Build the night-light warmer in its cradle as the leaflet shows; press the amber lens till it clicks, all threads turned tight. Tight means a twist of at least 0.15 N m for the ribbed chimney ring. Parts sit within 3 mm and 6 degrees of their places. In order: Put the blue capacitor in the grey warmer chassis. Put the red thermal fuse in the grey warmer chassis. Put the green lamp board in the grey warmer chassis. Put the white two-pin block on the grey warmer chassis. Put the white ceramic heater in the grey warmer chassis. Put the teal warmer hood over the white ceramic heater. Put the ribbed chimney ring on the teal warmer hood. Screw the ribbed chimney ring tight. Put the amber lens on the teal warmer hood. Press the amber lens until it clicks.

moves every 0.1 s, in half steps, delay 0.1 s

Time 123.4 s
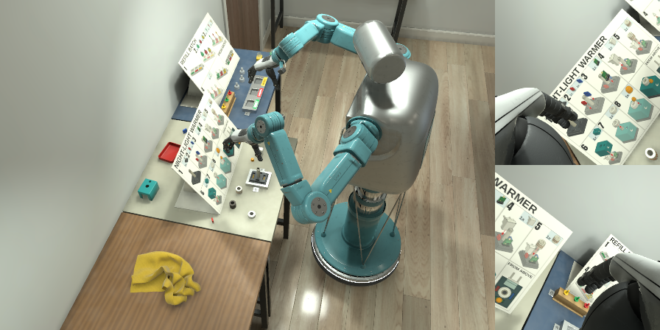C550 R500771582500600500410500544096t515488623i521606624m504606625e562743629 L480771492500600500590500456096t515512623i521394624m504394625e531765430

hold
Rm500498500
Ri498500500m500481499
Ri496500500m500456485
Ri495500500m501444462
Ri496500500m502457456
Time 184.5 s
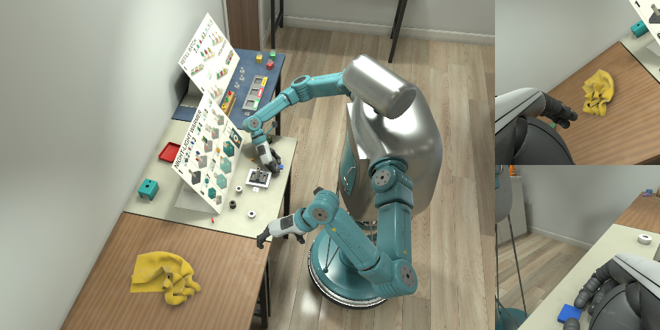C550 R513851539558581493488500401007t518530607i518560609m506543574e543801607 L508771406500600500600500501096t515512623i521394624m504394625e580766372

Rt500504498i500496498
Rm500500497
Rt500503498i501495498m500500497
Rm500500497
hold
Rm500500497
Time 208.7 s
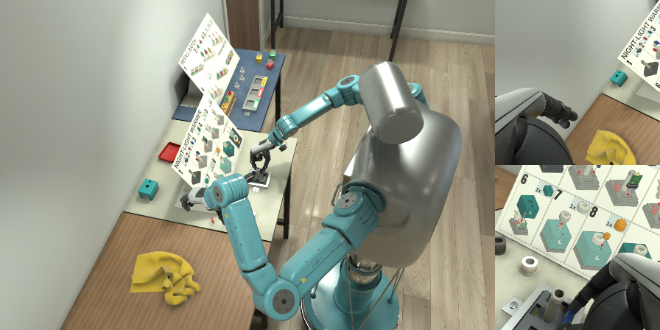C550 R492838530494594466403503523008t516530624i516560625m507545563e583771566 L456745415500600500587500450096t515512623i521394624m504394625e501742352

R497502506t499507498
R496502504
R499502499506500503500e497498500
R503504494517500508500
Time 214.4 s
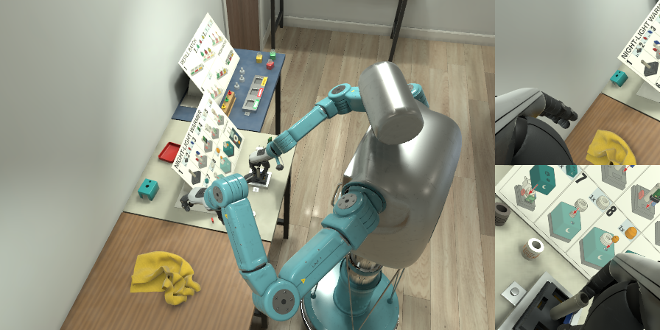C550 R492840527501600503404500529007t515529624i516560625m506544572e574774558 L456745415500600500587500450096t515512623i521394624m504394625e501742352

Rm500500497
Rm500500497
R500498500
R500494500499498501500m500500497
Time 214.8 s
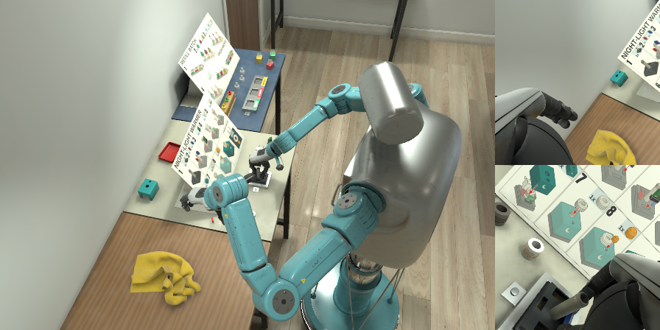C550 R492840527501600503404500529007t515529624i516560625m506544568e574774558 L456745415500600500587500450096t515512623i521394624m504394625e501742352

R501494504489498503500
R501496507476498504500m500500497
R503500508469498506500
R503500508468498507500e530496524
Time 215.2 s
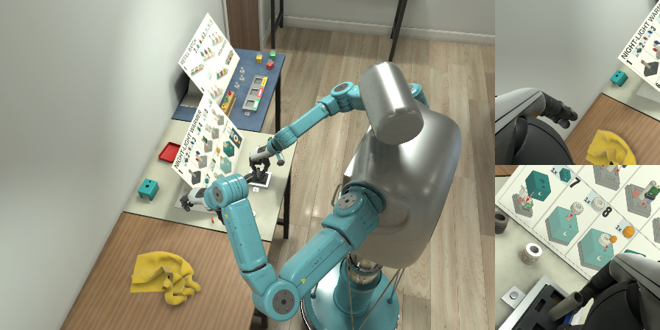C550 R492839527499600495404501527007t515529624i516560625m506544565e577773560 L456745415500600500587500450096t515512623i521394624m504394625e501742352

R503500508469498509500e527494521
R502500510469498509500
R503500508468498507500
R503500508469498506500
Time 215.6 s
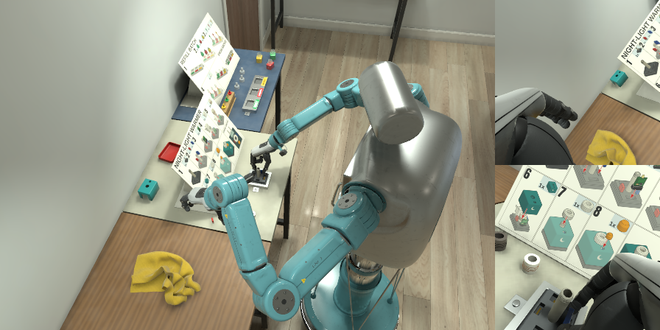C550 R492839528493595470403501526007t515529624i516560625m506544564e583773565 L456745415500600500587500450096t515512623i521394624m504394625e501742352

R501500507469498506500
R501500507470500507500
R499500507480500506500
hold
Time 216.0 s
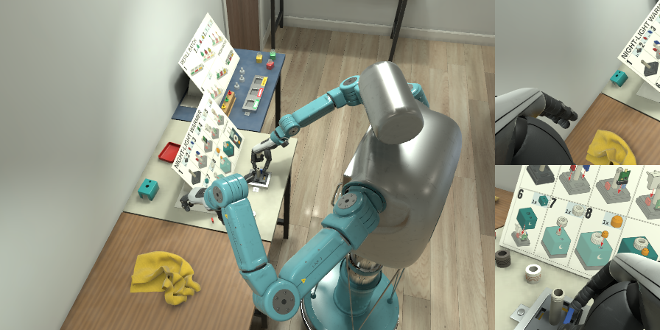C550 R492838529489586450403502525007t515529624i516560625m506544564e586772567 L456745415500600500587500450096t515512623i521394624m504394625e501742352

hold
R501500499
hold
hold
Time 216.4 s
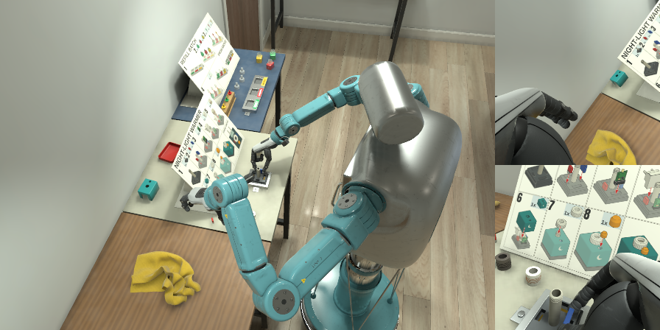C550 R492838529489585449403502524007t515529624i516560625m506544564e586772567 L456745415500600500587500450096t515512623i521394624m504394625e501742352

R499502501507504493500
R497504500513506487500
R497502500510506490500
R499500501
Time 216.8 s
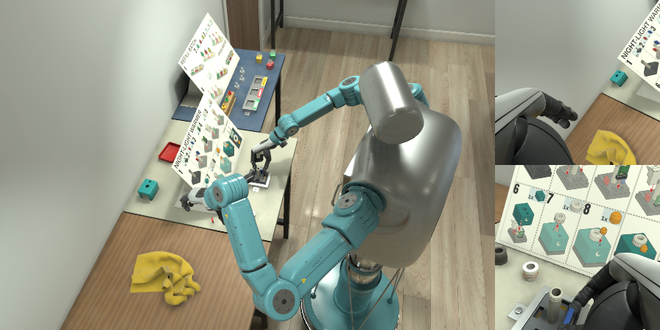C550 R492839529492588454404506527007t515529624i516560625m506544564e585772567 L456745415500600500587500450096t515512623i521394624m504394625e501742352

hold
hold
hold
R499500499500498500500
hold
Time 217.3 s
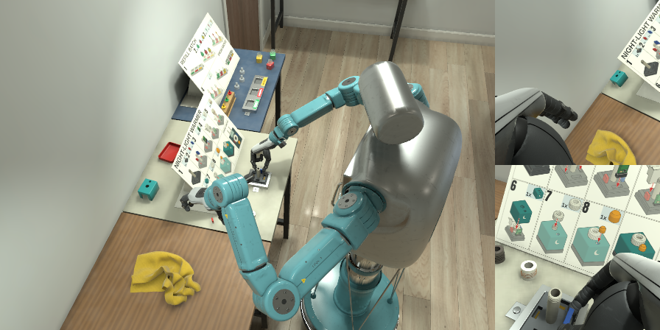C550 R492839530493589455404506528007t515529624i516560625m506544564e585772566 L456745415500600500587500450096t515512623i521394624m504394625e501742352

R499502499
R499504499
R500506497
R500508500
